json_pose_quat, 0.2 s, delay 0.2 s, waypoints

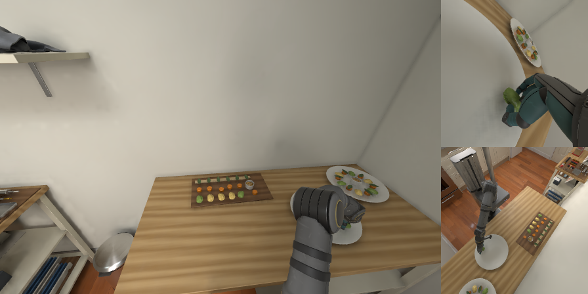R 392 -437 27, -13 -8 -99, 54 -84 0, 12, tips 14 22 90, 14 56 92, 5 37 61. Base. Camera 29 150 689, 85 -8 -52, -9 -100 0
{"arm": {"position": [0.392, -0.437, 0.027], "rotation": [0.022, 0.956, 0.282, -0.074], "gripper": 0.012, "thumb": [0.014, 0.022, 0.090], "index": [0.014, 0.056, 0.092], "middle": [0.005, 0.037, 0.061]}, "base": [0.000, 0.000, 0.000]}

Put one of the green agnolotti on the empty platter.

{"arm": {"position": [0.393, -0.437, 0.010], "rotation": [0.022, 0.954, 0.288, -0.075], "gripper": 0.011, "index": [0.014, 0.057, 0.091], "middle": [0.005, 0.037, 0.060]}}
